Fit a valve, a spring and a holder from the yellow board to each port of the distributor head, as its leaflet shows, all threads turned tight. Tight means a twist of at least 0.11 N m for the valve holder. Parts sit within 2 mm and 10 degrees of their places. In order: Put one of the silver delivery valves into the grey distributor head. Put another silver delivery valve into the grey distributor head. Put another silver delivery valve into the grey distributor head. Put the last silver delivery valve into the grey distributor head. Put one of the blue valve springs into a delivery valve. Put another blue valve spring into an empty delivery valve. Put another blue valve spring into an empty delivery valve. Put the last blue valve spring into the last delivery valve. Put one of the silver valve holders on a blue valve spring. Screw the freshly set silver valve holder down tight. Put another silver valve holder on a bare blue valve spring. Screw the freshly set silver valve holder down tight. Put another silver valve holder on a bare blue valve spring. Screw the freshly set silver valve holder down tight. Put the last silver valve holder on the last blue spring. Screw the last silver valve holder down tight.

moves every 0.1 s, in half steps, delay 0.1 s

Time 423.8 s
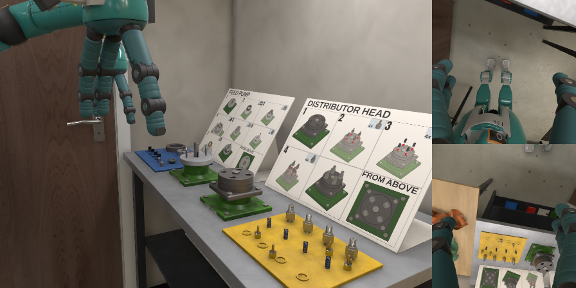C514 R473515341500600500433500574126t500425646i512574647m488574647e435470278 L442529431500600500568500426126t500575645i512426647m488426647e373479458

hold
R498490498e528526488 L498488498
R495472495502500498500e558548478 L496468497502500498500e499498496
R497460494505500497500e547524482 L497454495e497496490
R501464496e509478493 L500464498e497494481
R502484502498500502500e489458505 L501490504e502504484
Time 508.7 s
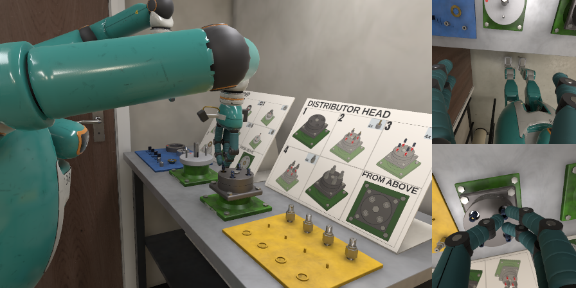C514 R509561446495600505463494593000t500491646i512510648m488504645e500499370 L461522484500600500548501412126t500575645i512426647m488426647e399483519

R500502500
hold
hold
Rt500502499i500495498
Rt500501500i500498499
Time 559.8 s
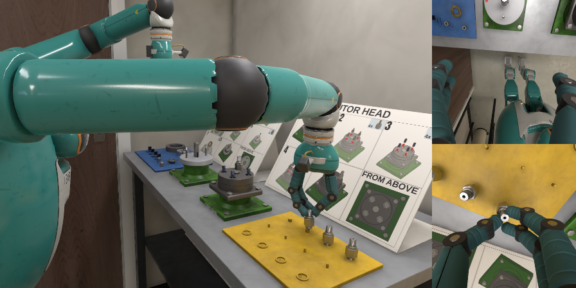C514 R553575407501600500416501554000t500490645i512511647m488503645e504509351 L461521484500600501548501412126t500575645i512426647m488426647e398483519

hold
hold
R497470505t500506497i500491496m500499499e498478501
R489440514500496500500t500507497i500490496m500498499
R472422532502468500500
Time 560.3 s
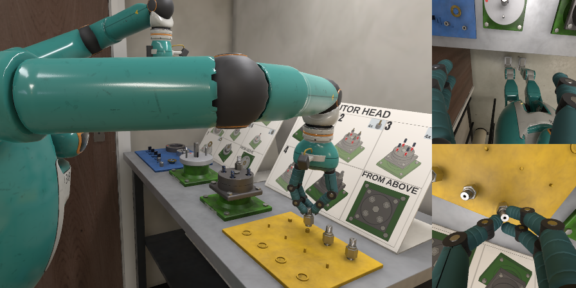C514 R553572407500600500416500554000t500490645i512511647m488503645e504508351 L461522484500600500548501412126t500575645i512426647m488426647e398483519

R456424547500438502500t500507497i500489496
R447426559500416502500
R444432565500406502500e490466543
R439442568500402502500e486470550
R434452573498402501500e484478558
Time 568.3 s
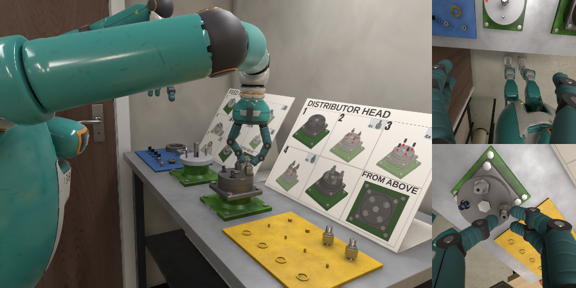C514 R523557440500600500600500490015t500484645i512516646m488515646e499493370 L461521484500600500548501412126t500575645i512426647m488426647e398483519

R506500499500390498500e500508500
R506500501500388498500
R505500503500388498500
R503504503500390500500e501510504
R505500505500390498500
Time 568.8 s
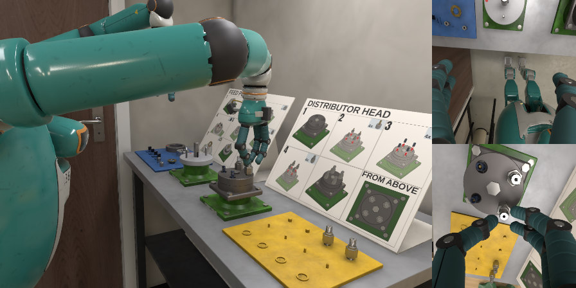C514 R524557440500600500560500580015t500484645i512516646m488515646e499496370 L461522484500600500548501412126t500575645i512426647m488426647e398483519

R503498505500388498500
R501500504500388498500e499506506
R501500506500390498500
R501500506500390498500
R499502504500388498500
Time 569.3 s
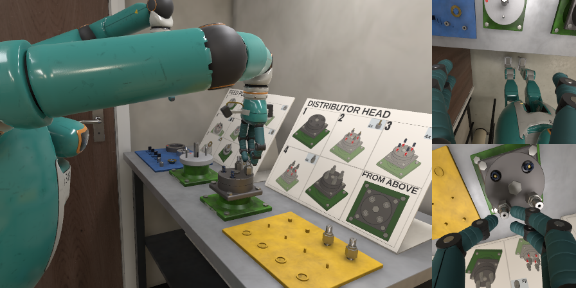C514 R525557442500600500463500593015t500484645i512516646m488515646e499498371 L461521484500600501548501412126t500575645i512426647m488426647e398483519

R497500505500388498500e499502504
R497500503500390498500
R495500503500390498500
R495502503500390498500
R495500503500388498500e500500502
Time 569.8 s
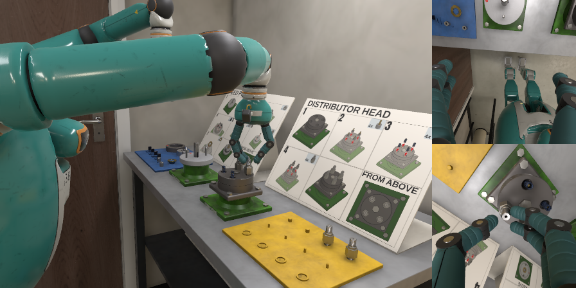C514 R524557443500600500401500517015t500484645i512516646m488515646e499500372 L461521484500600501548501412126t500575645i512426647m488426647e398483519

R496500501500388498500
R494500499500390498500
R495502497500390498500
R497500497500396498500t500503500i500496500m500496500e503500495
R497500497500434500500t500504500i500495500
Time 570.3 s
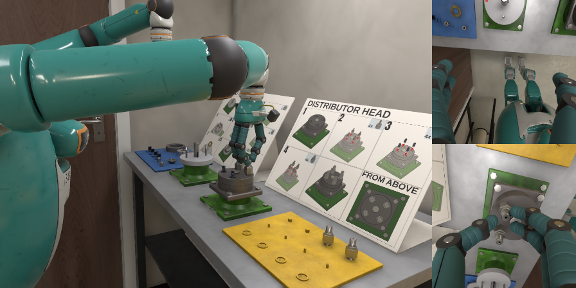C514 R523557443500600500434501425015t500484645i512516646m488515646e500502372 L461522484500600500548501412126t500575645i512426647m488426647e398483519

R498500500500476500500m500496500
Rt500504500i500495500m500495500
Rt500504500i500499500
Rt500504500m500495500
Rt500499500i500500499m500495500
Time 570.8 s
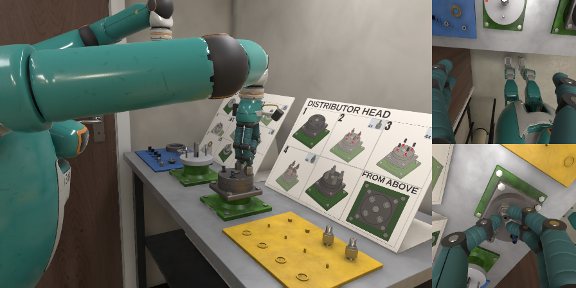C514 R522557442500600500449500414005t500489645i512513647m488509647e500501371 L461521484500600501548501412126t500575645i512426647m488426647e398483519

Rt500501500i500497499m500499500
Rt500505498i500493498m500497499
Rt500511495i500489496m500495496
R500500500500508500500t500507497i500492497m500497498
R502500500500548500500t500505498i500493498
R503500503500592502500t500505498
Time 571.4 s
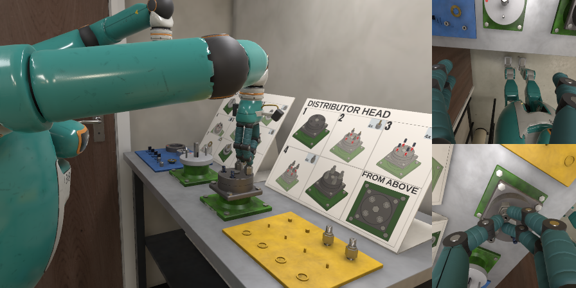C514 R522557442500600500447500415000t500491645i512512647m488503644e500501371 L461522484500600500548501412126t500575645i512426647m488426647e398483519

R505500503500614502500e496494507
R503500503500618502500t500507498i500492497m500499500
R504500501500620502500t500508497i500491496m500498499
R504502501500620502500t500509496i500489496m500497499e498494501
R504500501500620502500t500510495i500488495m500496498
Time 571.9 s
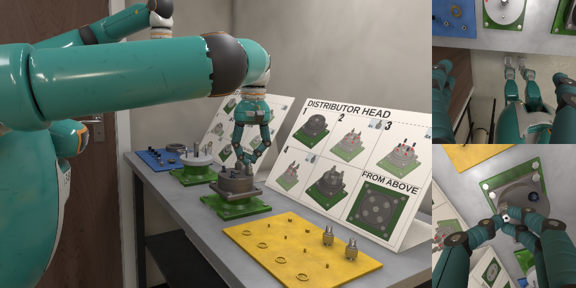C514 R524557442500600500400500496000t500492645i512511647m488503644e500501372 L461521484500600501548501412126t500575645i512426647m488426647e398483519

R504500499500620502500t500511495i500487495m500495498
R504500499501620502500t500511494e501494496
R504500499500620500500
R504500499500620500500
R502500499500620502500e501490494
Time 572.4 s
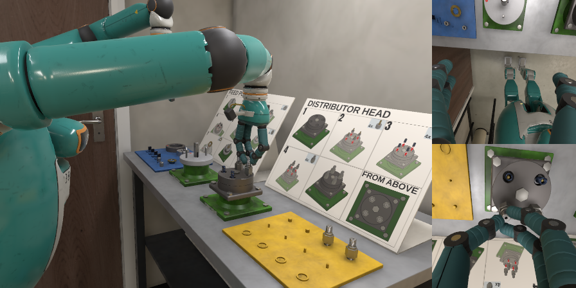C514 R524557441500600500451500587000t500492645i512511647m488501644e499499371 L461521484500600501548501412126t500575645i512426647m488426647e398483519

R503500497501620502500
R503500497500620500500
R500500498500620500500e497488495
R500500498500620500500
R500500498500620502500
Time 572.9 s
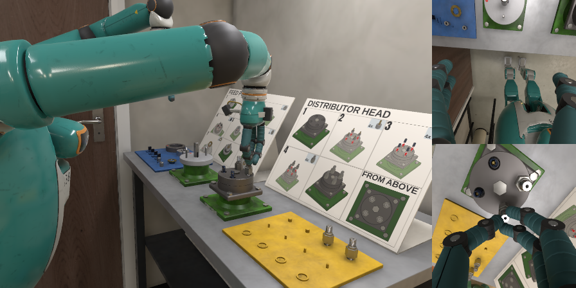C514 R524558440500600500556500583000t500491645i512510647m488500643e500497370 L461521484500600501548501412126t500575645i512426647m488426647e398483519

R499502498500620502500e499490498
R498500500500620502500
R498500500500620502500
R498500500500620502500e498486501
R498500501498620501500
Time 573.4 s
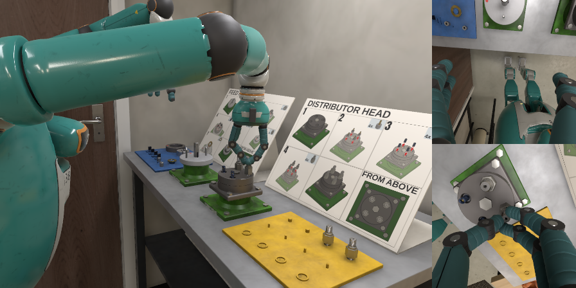C514 R522558440500600501599500488000t500491645i512510647m488500643e499494369 L461522484500600500548501412126t500575645i512426647m488426647e398483519

R498500501498620501500
R500500502500620502500e495486505
R499502504500620502500
R499500504500612502500
R500500502500570502500
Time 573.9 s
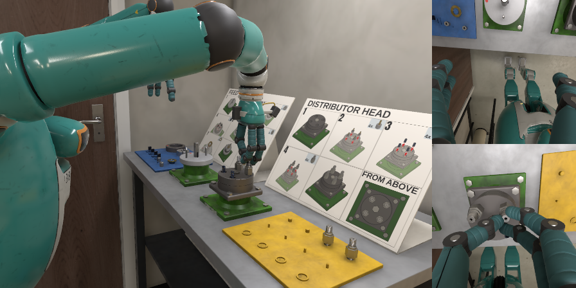C514 R522558441500600501534500406000t500491644i512510647m488500643e498491371 L461521484500600501548501412126t500575645i512426647m488426647e398483519

R498502500500526500500
hold
hold
Rt500509496i500491496m500498499
Rt500503499i500497499m500499500
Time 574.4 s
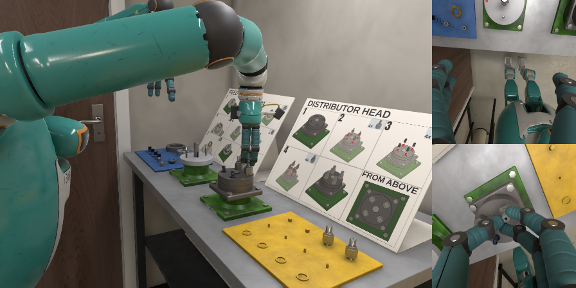C514 R522558442501600501503501400000t500491644i512510647m488500643e497490372 L461522484500600500548501412126t500575645i512426647m488426647e398483519

Rt500499500i500501500m500501500
Rt500498500i500502500m500502500
Rt500497500i500503500m500504500
R500500500t500496500i500504500m500505500
Rt500494500i500504499m500510502
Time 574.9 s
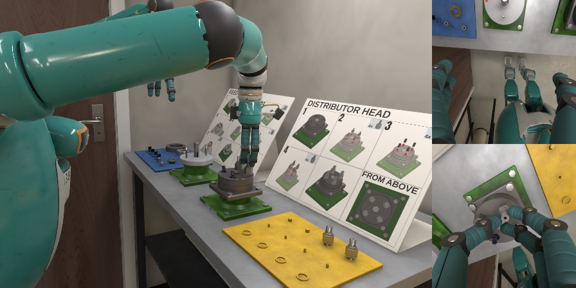C514 R522558442500600501504501400003t500488645i512514647m488503644e497490371 L461522484500600500548501412126t500575645i512426647m488426647e398483519

Rt500496500i500502499m500510502
Ri500501500m500509503
hold
R500500500500492500500m500504501
R500498498500456500500t500499501
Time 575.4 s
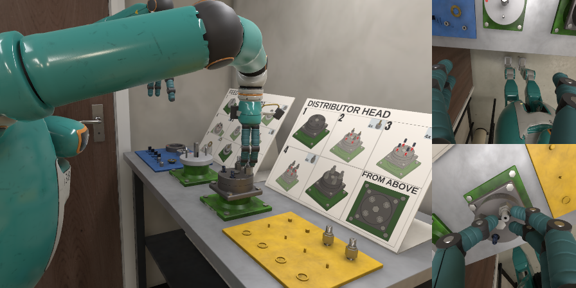C514 R522558442500600501504501400014t500484645i512516647m488514646e497490371 L461521484500600501548501412126t500575645i512426647m488426647e398483519

R501498496500414500500i500499500e503504497
R501498494500394498500
R501500494500390498500
R503500495500388498500
R505500495500388498500e503508497
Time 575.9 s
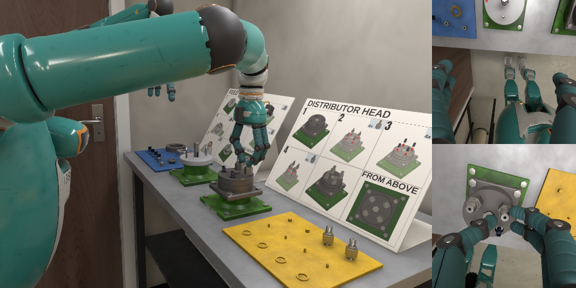C514 R522557441500600500576500435016t500483646i512516647m488516646e498492370 L461521484500600501548501412126t500575645i512426647m488426647e398483519

R505500497500390498500
R505500497500390498500
R504502499500390498500e502510499
R506500501500388498500
R506498501500388498500
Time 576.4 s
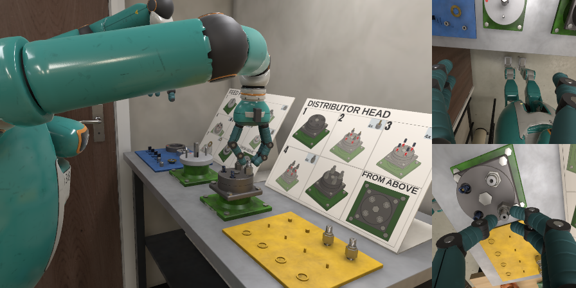C514 R524557440500600500595499531016t500483646i512516647m488516646e499495369 L461521484500600501548501412126t500575645i512426647m488426647e398483519

R506500501500390500500e501508504
R505500503500390498500
R503500505500388498500
R503500507500388498500
R501500504500390498500e498504508
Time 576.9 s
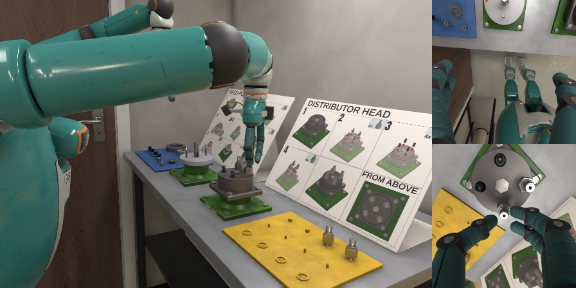C514 R525557441500600500522500597016t500483646i512516647m488516646e500497370 L461522484500600501548501412126t500575645i512426647m488426647e398483519

R501500504500390498500
R501498506500388498500
R499504506500388498500e501506506
R497502505500390498500
R497500503500390498500
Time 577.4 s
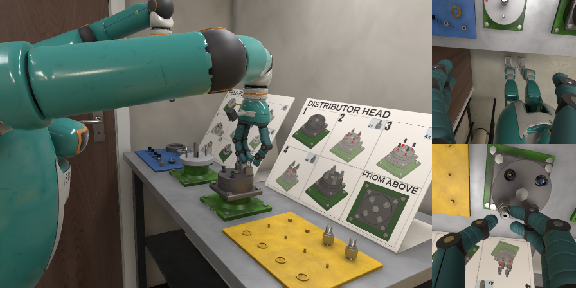C514 R525557442500600500429500570016t500483646i512516647m488516646e499499372 L461522484500600500548501412126t500575645i512426647m488426647e398483519

R495498503500388498500
R496500501500388498500e500502502
R494500501500390498500
R494500501500390498500
R494504499500390498500e502504499
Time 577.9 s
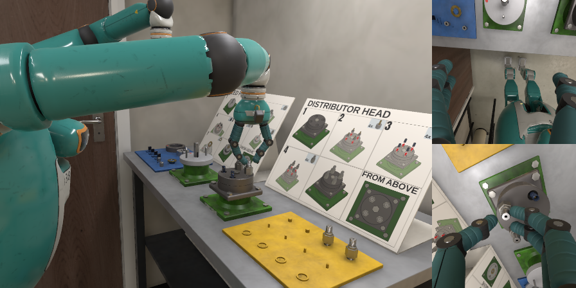C514 R523557443500600500403500476016t500483646i512516647m488516646e499501372 L461521484500600501548501412126t500575645i512426647m488426647e398483519

R496502499500388498500
R497500497500396498500t500505500i500495500m500496500
R497500497500434500500t500506500m500495500
R498500500500476500500t500506500i500494500
Rt500506500i500494500m500495500
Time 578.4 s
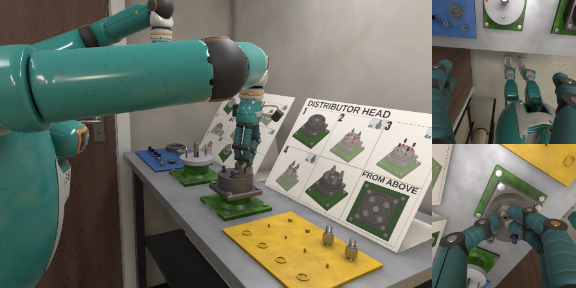C514 R522558442500600500450500413008t500487646i512513647m488513647e500502371 L461522484500600500548501412126t500575645i512426647m488426647e398483519

Rt500506499i500499499m500495500
Rt500501499m500495500
Rt500500499m500495500
Rt500504498i500494498m500499499
Rt500510496i500490497m500496497
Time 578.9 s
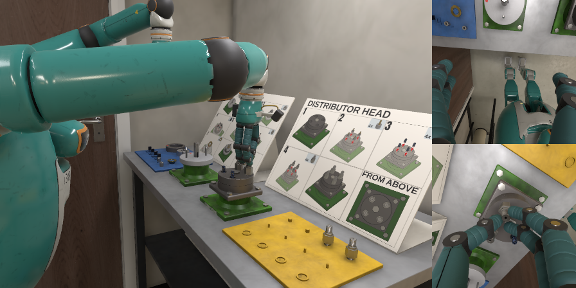C514 R522558442500600500450500413002t500490645i512512647m488506646e500502371 L461522484500600501548501412126t500575645i512426647m488426647e398483519

hold
R500500500500508500500t500507497i500492497m500499499
R502500500500548500500e500492502
R504500501500592502500t500506498
R506500501500614502500
R506500501500620502500e499494504
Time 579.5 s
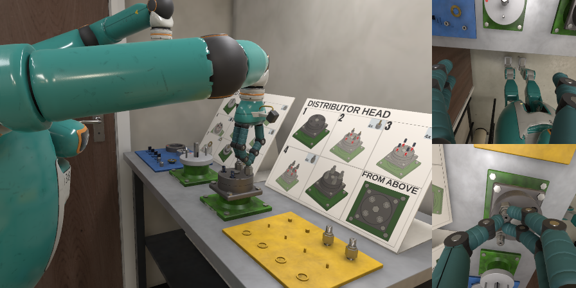C514 R523558443500600500417500444000t500491645i512512647m488504644e500501372 L461522484500600500548501412126t500575645i512426647m488426647e398483519

R506500501500620502500t500507497i500491497m500499500
R506500499500620502500
R504500499500620502500t500508497i500490497e498494500
R504500499500620502500t500509496i500489496m500498499
R502500499500618502500t500511495i500488495m500497498
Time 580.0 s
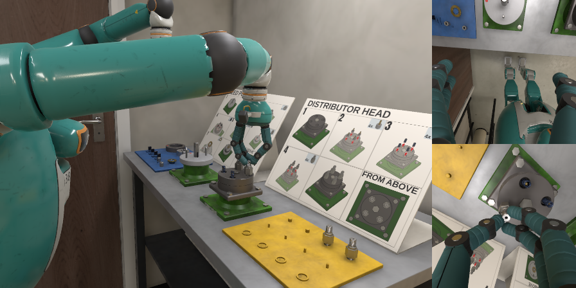C514 R524558442500600500412500548000t500492645i512512647m488504645e499500372 L461521484500600501548501412126t500575645i512426647m488426647e398483519

R503502497500618502500t500512494i500486494m500496498e501492494
R503500497500620500500t500513493i500486494m500495498
R501500496500620500500
R501500496500620502500t500513494m500497499e499490494
R500500498500620502500
